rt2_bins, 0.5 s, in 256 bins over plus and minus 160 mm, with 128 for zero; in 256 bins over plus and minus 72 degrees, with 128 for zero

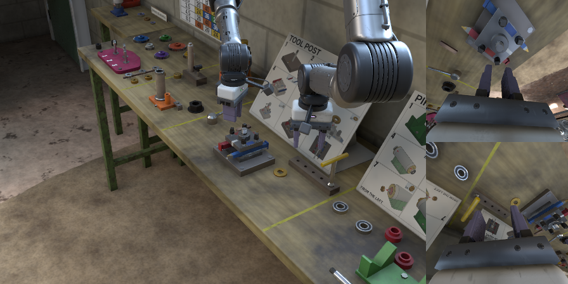R 46 -214 163, 0 0 -100, -73 68 0, 50. L -10 34 144, 0 0 -100, -88 -47 0, 22. Base. Camera -717 -904 818, 47 69 -55, 82 -57 -1

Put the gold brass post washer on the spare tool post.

0 128 136 123 128 128 133 120 128 133 136 128 128 134 196 128 128 128
